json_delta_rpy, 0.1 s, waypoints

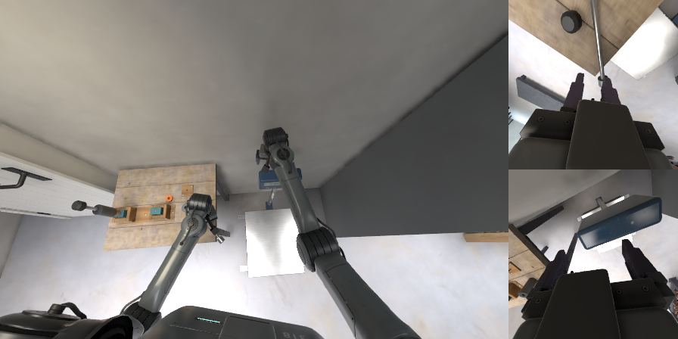R 552 -12 204, 0 0 -100, 0 -100 0, 94. L 250 229 108, -29 5 -96, 55 -81 -21, 32. Base. Camera 215 8 966, 36 5 -93, 15 -99 0

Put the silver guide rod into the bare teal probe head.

{"right": {"position": {"x": 0.4, "y": -0.5, "z": 0.8}}, "left": {"position": {"x": -9.6, "y": -37.1, "z": -38.8}, "rotation": {"roll": 3.4, "pitch": 15.6, "yaw": 20.6}}, "base": {"forward": -0.2, "left": 0.4, "turn_left": 0.0}}
